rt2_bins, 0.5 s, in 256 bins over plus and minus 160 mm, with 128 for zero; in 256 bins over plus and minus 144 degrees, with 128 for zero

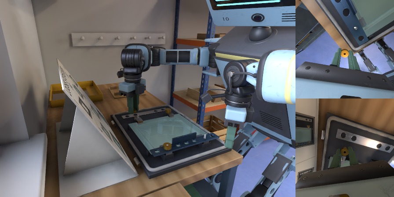R 561 -190 62, -1 -1 -100, -87 -49 1, 22. L 381 139 59, 0 0 -100, -76 -65 0, 22. Base. Camera 812 467 372, -41 -84 -35, -90 43 1

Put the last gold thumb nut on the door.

0 129 140 145 128 128 170 255 141 111 148 128 128 178 255 128 128 128
